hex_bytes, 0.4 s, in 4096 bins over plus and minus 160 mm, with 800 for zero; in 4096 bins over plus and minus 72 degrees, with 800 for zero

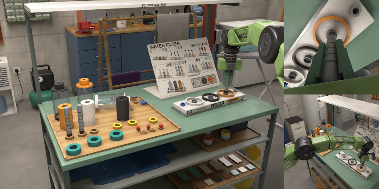R 435 510 1380, 0 100 0, 100 0 -6, 19. Base. Camera 592, 0 38 93, 100 0 0

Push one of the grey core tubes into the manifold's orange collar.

8017FB8268017FC800ACD800800800
